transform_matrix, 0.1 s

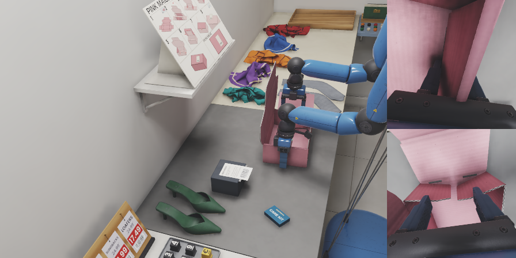R 456 -155 101, 1 0 -100, -100 -6 -1, 77. L 438 135 19, -1 19 -98, -5 98 19, 38. Base. Camera 229 1423 1076, 35 -75 -56, -93 -37 -9
right matrix: 0.057 -0.998 0.012 0.456 -0.998 -0.057 0.002 -0.155 -0.001 -0.012 -1.000 0.101; gripper: 0.077
left matrix: -0.999 -0.052 -0.011 0.438 -0.053 0.979 0.195 0.135 0.001 0.195 -0.981 0.019; gripper: 0.038
base: 0.000 0.000 0.000

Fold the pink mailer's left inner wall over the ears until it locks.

right matrix: 0.058 -0.998 0.004 0.459 -0.998 -0.058 0.000 -0.155 0.001 -0.004 -1.000 0.094; gripper: 0.078
left matrix: -0.998 -0.053 -0.017 0.441 -0.056 0.978 0.202 0.137 0.006 0.203 -0.979 0.006
